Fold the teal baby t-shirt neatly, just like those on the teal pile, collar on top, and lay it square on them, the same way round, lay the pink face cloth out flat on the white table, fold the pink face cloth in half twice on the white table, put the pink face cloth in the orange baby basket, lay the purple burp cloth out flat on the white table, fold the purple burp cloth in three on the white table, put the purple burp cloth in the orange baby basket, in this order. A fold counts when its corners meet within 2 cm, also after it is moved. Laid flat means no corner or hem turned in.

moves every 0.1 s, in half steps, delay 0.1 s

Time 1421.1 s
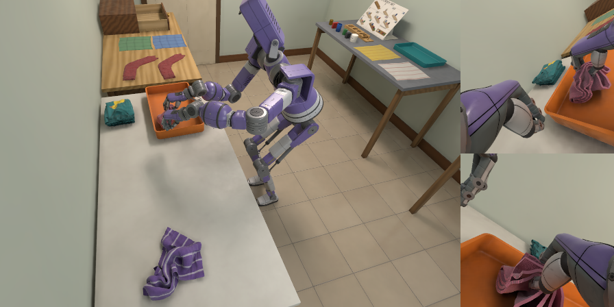C546 R430738562454588490414453481004t514532626i521552626m504551626r487547622e521742618 L442727516475597508591526469000t515459624i521449626m504451625r487449621e543679474

R506522499e504504524
R509524497501500503500e501504524
R510518492e501504517
R511512486499500502500e501502510
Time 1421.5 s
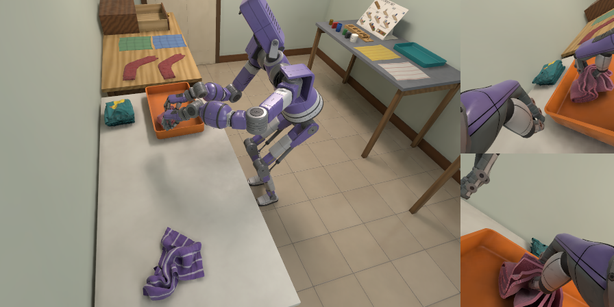C546 R431742562453588489414452481004t514532626i521552626m504551626r487547622e522743621 L442727516475597508591526469000t515459624i521449626m504451625r487449621e543679474

R513510480499500502500e499500504
R515510477e495498504
R515508474e491494503
R515506474499500502500e497496498
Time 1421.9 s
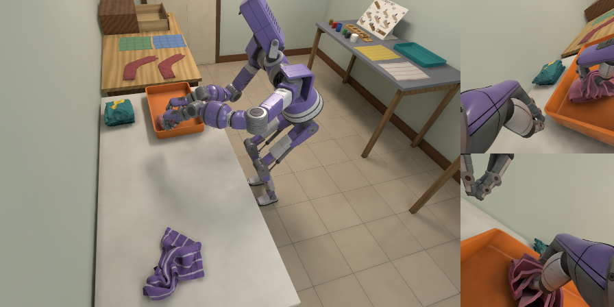C546 R434744559452587489415451481004t514532626i521552626m504551626r487547622e522743623 L442727516475597508591526469000t515459624i521449626m504451625r487449621e543680474

R515508477
R517510478499500502500
R514510478499500504500
R513510480
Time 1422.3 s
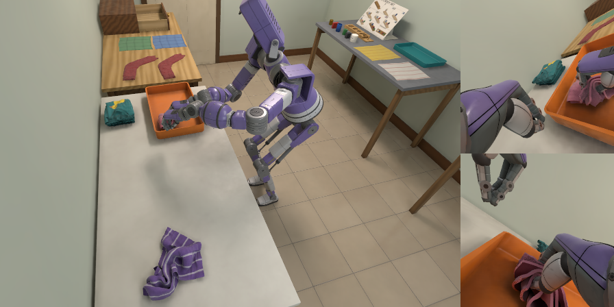C546 R437745554451586489416450481004t514532626i521552626m504551626r487547622e522743622 L442727516475597508591526469000t515459624i521449626m504451625r487449621e543679474

R513508484501500503500
R510506488499500502500
R507506490499500502500
hold
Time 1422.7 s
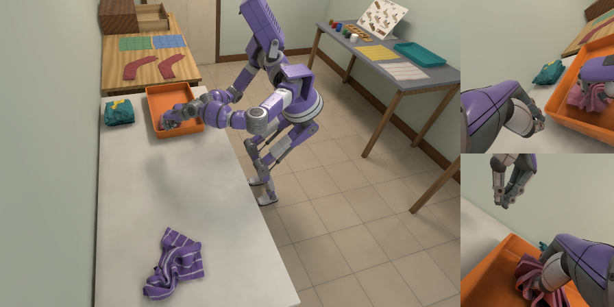C546 R439747550449585489417447482004t514532626i521552626m504551626r487547622e524744620 L442727516475597508591526469000t515459624i521449626m504451625r487449621e543679474

hold
hold
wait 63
R498496503
R496490507
